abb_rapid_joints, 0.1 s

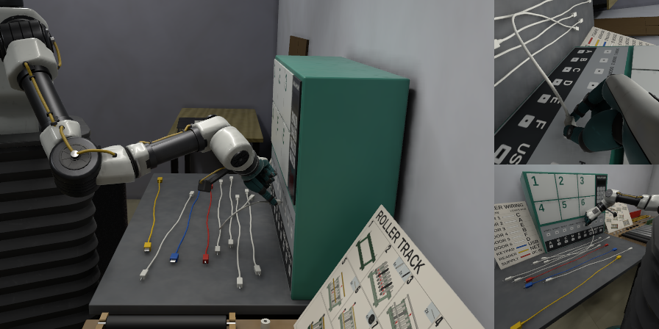R joints 9 46 96 73 -58 -91, 526 -405 965, 64 -18 -74, 25 97 -3, 0, tips 17 38 125, 16 59 127, 7 45 63, -10 43 57, -22 42 51. Torso joints 432. Base. Camera -18 -1398 1386, 41 87 -28, 91 -42 2
MoveAbsJ [9.3,45.6,96.1,73.3,-57.9,-91.4], vmax, fine, tool0;
g_MoveTo 0.0;
Set_thumb [16.8,38.5,124.8];
Set_index [16.3,59.4,126.6];
Set_middle [6.6,44.7,63.0];
Set_ring [-9.9,42.6,56.6];
Set_little [-21.8,42.1,51.0];
Set_torso [431.8];
Set_base [0.0,0.0,0.0];

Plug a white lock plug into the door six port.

MoveAbsJ [11.4,44.7,93.8,73.3,-59.3,-93.5], vmax, fine, tool0;
Set_thumb [18.8,75.1,106.2];
Set_index [23.1,21.1,105.5];
Set_middle [6.6,44.6,62.8];
Set_ring [-10.0,42.6,56.2];
Set_little [-21.5,42.2,50.8];
Set_base [0.1,-0.1,0.0];
